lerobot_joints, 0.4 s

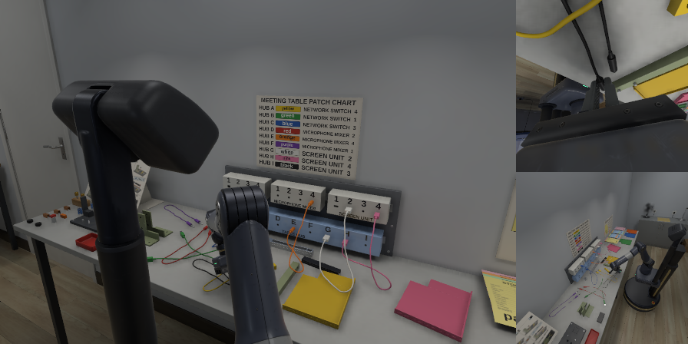R joints -44 41 72 -12 97 159, 383 254 38, -20 -48 -85, 92 -39 0, 12. Torso joints 337. Base. Camera -265 -133 640, 85 44 -29, 46 -89 -1
{"j1.pos": -44.4, "j2.pos": 40.9, "j3.pos": 71.7, "j4.pos": -11.6, "j5.pos": 96.6, "j6.pos": 159.0, "grip.pos": 11, "t1.pos": 336.9, "forward.pos": 0.0, "left.pos": 0.0, "turn_left.pos": 0.0}

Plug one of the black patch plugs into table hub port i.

{"j1.pos": -39.9, "j2.pos": 29.7, "j3.pos": 81.2, "j4.pos": -18.5, "j5.pos": 94.8, "j6.pos": 146.0, "grip.pos": 0, "t1.pos": 336.9, "forward.pos": 0.0, "left.pos": 0.0, "turn_left.pos": 0.0}
